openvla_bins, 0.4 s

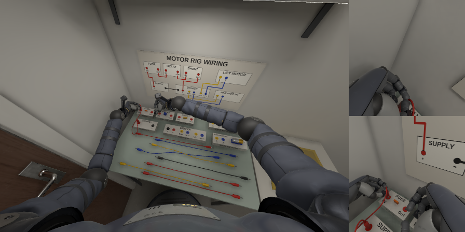R -124 -38 719, -62 55 56, -12 -78 62, 9, tips 17 30 107, 18 64 108, 7 44 74, -10 41 66, -21 39 59. L -243 -74 825, 66 -6 74, 67 50 -55, 0, tips 15 -41 106, 19 -51 108, 6 -45 62, -10 -43 56, -22 -42 51. Base. Camera 676, 0 -63 -78

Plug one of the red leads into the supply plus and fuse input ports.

128 128 128 128 128 128 24 128 128 128 128 128 128 128 128 128 128 128 128 128 128 128 127 129 129 128 133 124 1 128 128 128 128 128 128 128 128 128 128 128 128 128 128 128 128 128 128
